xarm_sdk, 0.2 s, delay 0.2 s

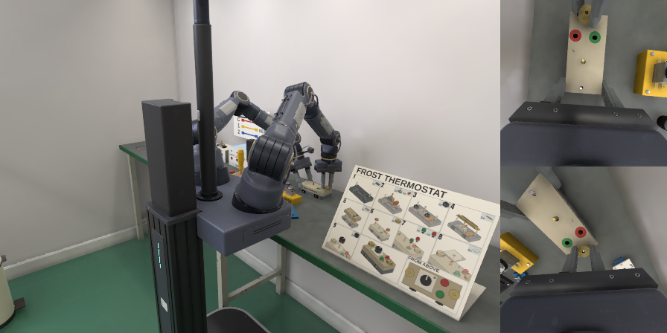R 579 -22 58, 0 0 -100, 84 -54 0, 22. L 572 95 36, 1 -44 -90, -100 -1 0, 66. Base. Camera -572 -877 612, 60 73 -31, 77 -64 0
right.set_servo_cartesian([578.8, -22.3, 58.1, 179.8, -0.2, 57.6])
right.set_gripper_position(172)
left.set_servo_cartesian([572.4, 94.7, 35.6, -179.8, -26.0, -89.4])
left.set_gripper_position(508)
base.move(0.0, 0.0, 0.0)

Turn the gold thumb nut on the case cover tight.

right.set_servo_cartesian([578.5, -21.3, 57.8, 179.8, -0.2, 10.0])
right.set_gripper_position(127)
left.set_servo_cartesian([572.2, 94.6, 35.7, -179.8, -26.1, -89.4])
left.set_gripper_position(470)
base.move(0.0, -0.2, 0.0)
